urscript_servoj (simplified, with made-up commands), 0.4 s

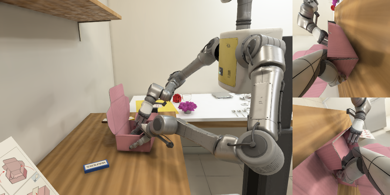R joints 34 47 -65 120 24 -47 -6, 568 -89 38, 49 -7 -87, 16 99 1, 0, tips 17 41 133, 24 55 134, 7 54 134, -11 51 130. L joints 19 45 -49 117 25 -32 -41, 597 131 40, 76 -5 -65, 3 100 -4, 5, tips 17 -39 134, 24 -58 133, 6 -62 135, -11 -64 131. Torso joints 794. Base. Camera 526 1009 489, -1 -97 -25, -100 2 -5
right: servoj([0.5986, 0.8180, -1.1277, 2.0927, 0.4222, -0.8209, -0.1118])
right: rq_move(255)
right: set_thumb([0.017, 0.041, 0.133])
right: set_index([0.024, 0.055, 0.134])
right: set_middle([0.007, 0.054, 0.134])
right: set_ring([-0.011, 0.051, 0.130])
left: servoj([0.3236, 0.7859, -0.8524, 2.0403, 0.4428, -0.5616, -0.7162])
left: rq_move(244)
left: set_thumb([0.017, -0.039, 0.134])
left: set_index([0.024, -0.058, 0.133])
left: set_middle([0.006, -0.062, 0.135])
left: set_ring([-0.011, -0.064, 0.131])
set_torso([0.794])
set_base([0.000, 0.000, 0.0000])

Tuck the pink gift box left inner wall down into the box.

right: servoj([0.5391, 0.7853, -1.1252, 2.0719, 0.2873, -0.8073, -0.1189])
right: rq_move(254)
right: set_thumb([0.010, 0.064, 0.123])
right: set_index([0.022, 0.040, 0.127])
right: set_middle([0.007, 0.053, 0.134])
right: set_ring([-0.011, 0.048, 0.129])
left: servoj([0.3543, 0.8245, -0.8892, 2.0251, 0.5057, -0.4992, -0.7570])
left: rq_move(255)
left: set_thumb([0.017, -0.044, 0.133])
left: set_index([0.024, -0.057, 0.133])
left: set_middle([0.006, -0.061, 0.134])
left: set_ring([-0.011, -0.063, 0.131])
set_base([0.000, 0.000, 0.0001])
